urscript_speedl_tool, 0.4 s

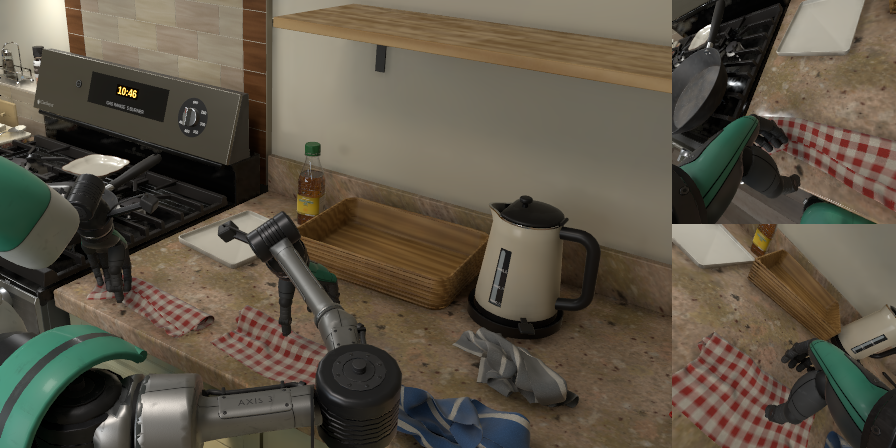R -32 655 1039, 0 100 -1, 52 1 86, 69, tips 15 5 125, 21 89 125, 4 89 126, -13 89 122, -28 91 109. L -372 688 1163, 15 96 -22, 14 -24 -96, 51, tips 15 -14 124, 21 -80 125, 4 -80 125, -13 -80 121, -28 -83 109. Base. Camera 1638, 2 42 91, 100 -4 0

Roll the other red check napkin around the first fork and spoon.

speedl(in_tool([0.000, 0.000, 0.000, 0.00, 0.00, 0.00]), a=5) # right
rq_move(71) # right
set_thumb([0.000, 0.000, 0.000]) # right
set_index([0.000, 0.000, 0.000]) # right
set_middle([0.000, 0.000, 0.000]) # right
set_ring([0.000, 0.000, 0.000]) # right
set_little([0.000, 0.000, 0.000]) # right
speedl(in_tool([0.023, 0.022, 0.009, 0.00, 0.00, 0.00]), a=5) # left
rq_move(118) # left
set_thumb([0.000, 0.000, 0.000]) # left
set_index([0.000, 0.000, 0.000]) # left
set_middle([0.000, 0.000, 0.000]) # left
set_ring([0.000, 0.000, 0.000]) # left
set_little([0.000, 0.000, 0.000]) # left
set_base([0.000, 0.000, 0.000])
